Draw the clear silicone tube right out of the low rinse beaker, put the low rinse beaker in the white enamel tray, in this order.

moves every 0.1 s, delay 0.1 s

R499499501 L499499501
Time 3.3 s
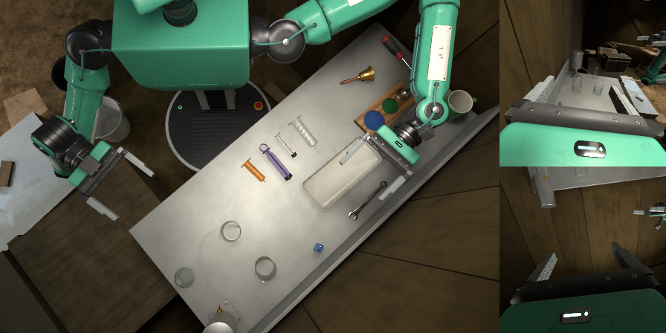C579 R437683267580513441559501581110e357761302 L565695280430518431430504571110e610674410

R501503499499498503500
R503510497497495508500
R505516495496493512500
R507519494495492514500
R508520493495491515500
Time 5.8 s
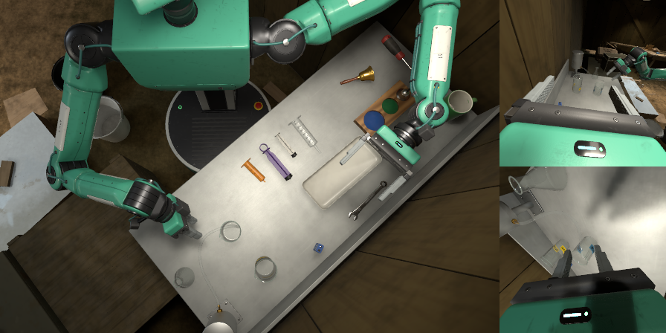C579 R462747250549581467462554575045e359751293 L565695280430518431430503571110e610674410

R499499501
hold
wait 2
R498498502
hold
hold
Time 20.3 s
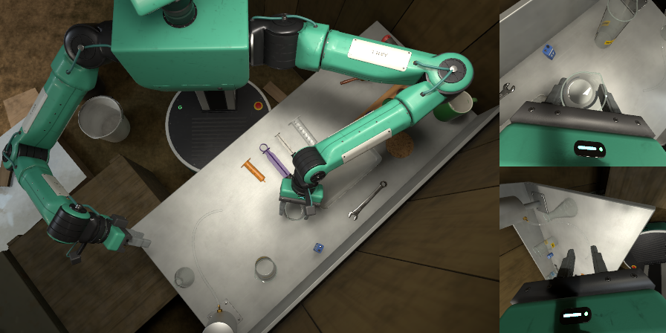C579 R427739242556581481432558545032e333740304 L536748263492585449401500514063e615684343

L553498518500490499500
L553498518500490499500
L552498518500490499500
L552500518500490499500
L551502518500490499500e496530544
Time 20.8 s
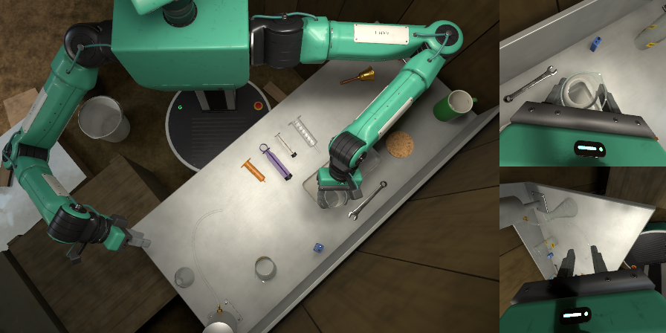C579 R427738242556581481432558545032e333740304 L564748273501585448400499496063e621700374

L546508517500491500500
L538514514500492500500
L524517508500494499500
L510516504500496499500
L502509501
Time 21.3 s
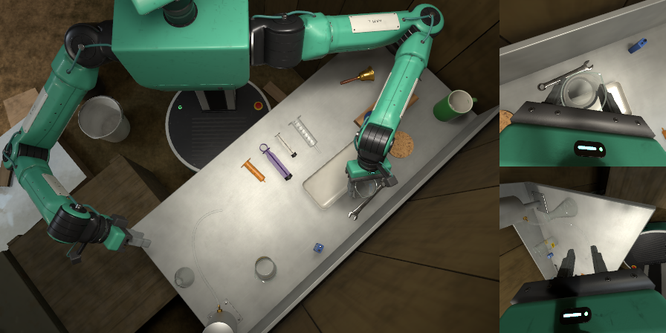C579 R427738243556581481432558545032e333740303 L585754280509586449402499481063e618712393

L499502501500499500500
hold
L499498501
hold
hold
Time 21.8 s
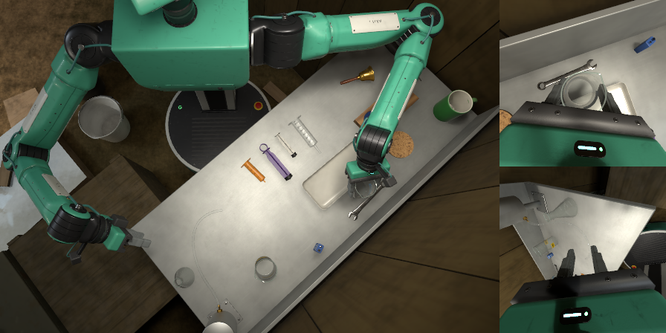C579 R427738242556581481432558545032e333740303 L586757281510586449402500479063e618712393

hold
L498498501
hold
L499498501
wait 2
L495499506
L490499512
L484500520e496509511
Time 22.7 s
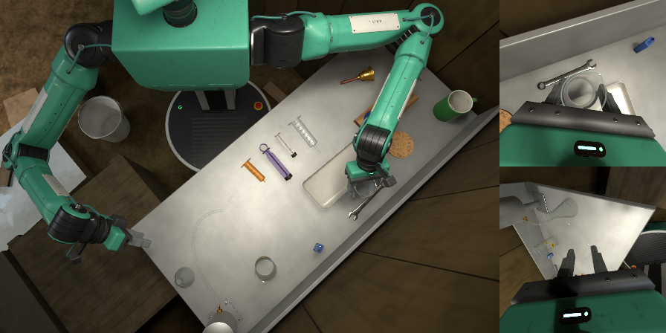C579 R427739242556581481432558545032e333740303 L585757281510586449402500479063e618712393

L480502525e495511515
L480506525e495508515
L482512522
L488515514e499495507
L494515507e501490501
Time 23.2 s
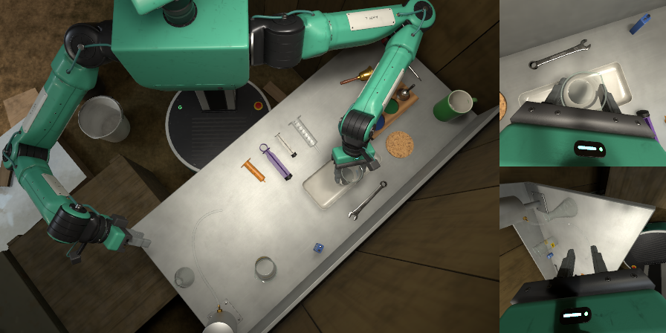C579 R427738242556581481432558545032e333740303 L576759292511585449402500479063e615716401

L498512502e502492498
L499508501
L500504501
hold
hold
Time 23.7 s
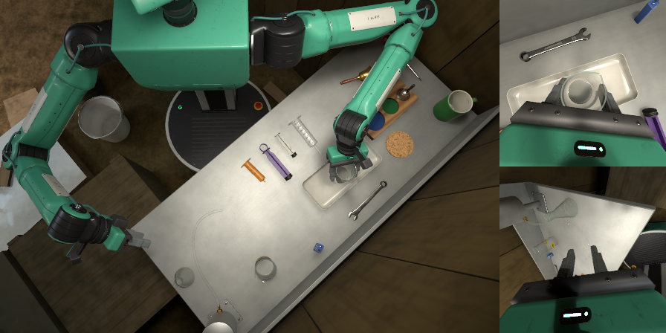C579 R427739242556581481432558545032e333740304 L575765294510586449402500479063e615713402

L499499501
L499499501500500500535
hold
hold
hold
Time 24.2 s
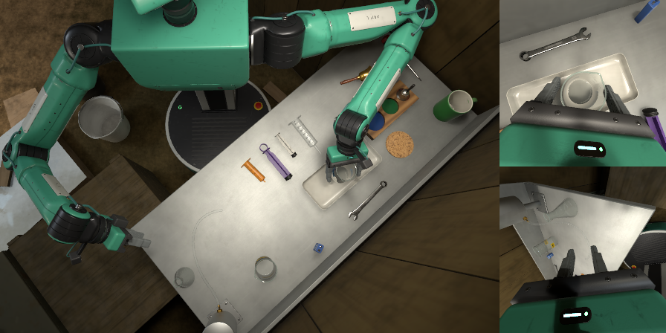C579 R427739242556581481432558545032e333740304 L575766294510586449402500479097e615713402

hold
L500493500
L500485500
L499476500
L499468499
L499460499e502501491
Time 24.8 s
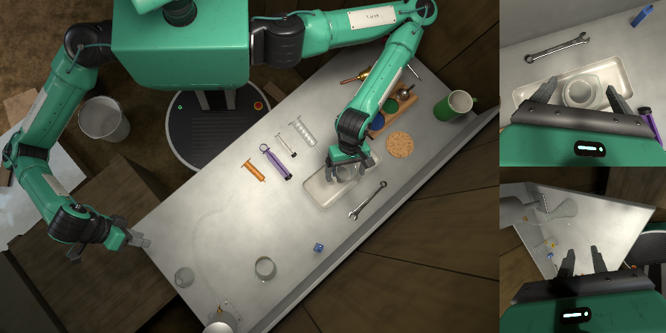C579 R427739242556581481432558545032e333740304 L575760294510586449402499479098e615713402

L500456499e503500490
L500458499e503499486
L499464499
L499473500
L500481500
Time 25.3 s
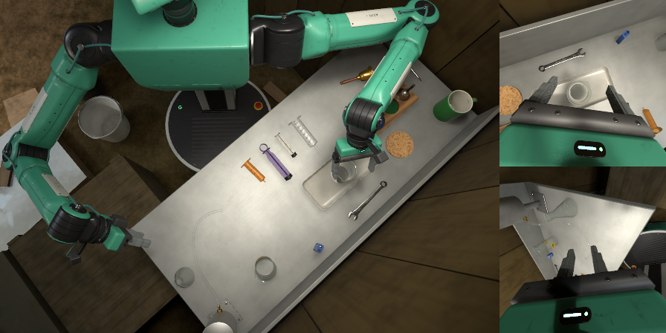C579 R427738242556581481432558545032e333740304 L575739293510586449402499480098e617713397

L500490500
hold
L499499501
hold
hold
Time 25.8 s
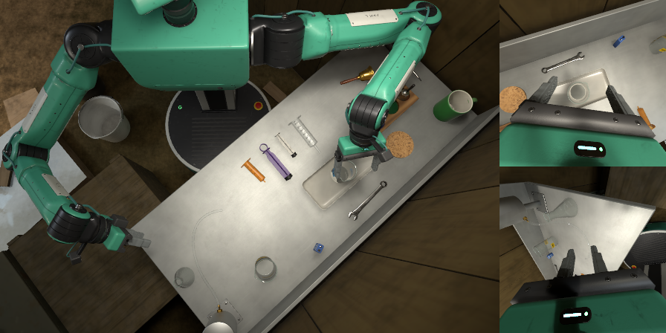C579 R427739242556581481432558545032e333740304 L575734292510586449402500479098e617712395

hold
hold
hold
hold
hold
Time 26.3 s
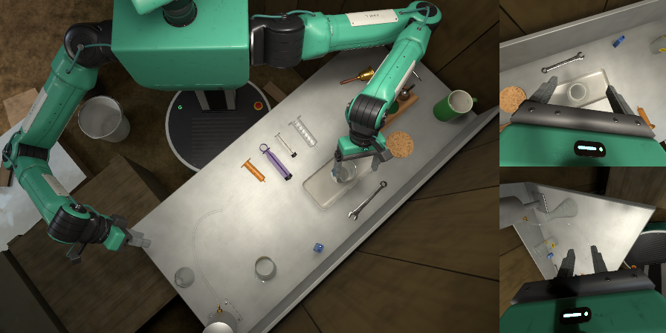C579 R427739242556581481432558545032e333740304 L575734292510586449402500480098e617712395

done
